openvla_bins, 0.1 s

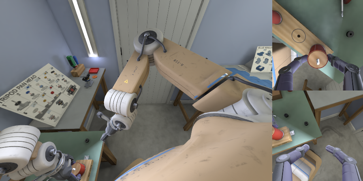R -149 206 478, -48 50 72, 36 -63 68, 42, tips 0 -30 145, 0 29 146. L -272 355 406, -1 73 69, -71 -49 51, 44, tips 0 30 146, 0 -30 147. Base. Camera 615, 0 -73 -69

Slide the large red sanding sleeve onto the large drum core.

128 128 128 128 128 128 86 128 128 128 128 128 128 128 128 128 128 127 127 58 128 132 129 128 123 129 128 128 128
